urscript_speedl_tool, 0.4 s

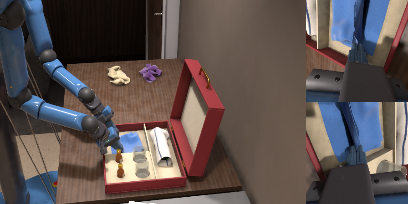R -137 1124 1399, 51 80 33, 81 -57 12, 3. L -167 1121 1520, 59 79 -16, -81 58 -12, 2. Base. Camera 1172, 1 53 85, 100 -1 0

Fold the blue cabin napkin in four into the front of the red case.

speedl(in_tool([0.001, -0.023, -0.004, -0.02, 0.01, -0.01]), a=5) # right
rq_move(239) # right
speedl(in_tool([-0.001, 0.015, 0.003, 0.01, 0.00, 0.01]), a=5) # left
rq_move(255) # left
set_base([0.000, 0.000, 0.000])
